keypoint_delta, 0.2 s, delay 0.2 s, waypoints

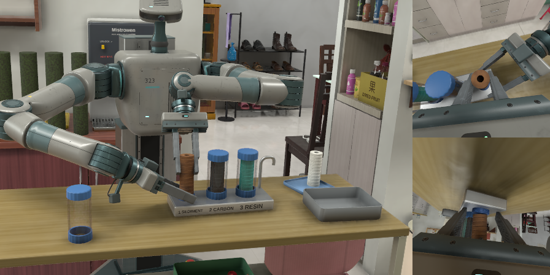R -43 557 1367, 75 50 44, -50 0 86, 81. L -35 487 1367, 10 80 -59, -99 0 -16, 38. Camera 607, 1 28 96, 100 -4 0

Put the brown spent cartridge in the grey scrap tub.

R501510501497507501495507500 L501495498509500503489500500
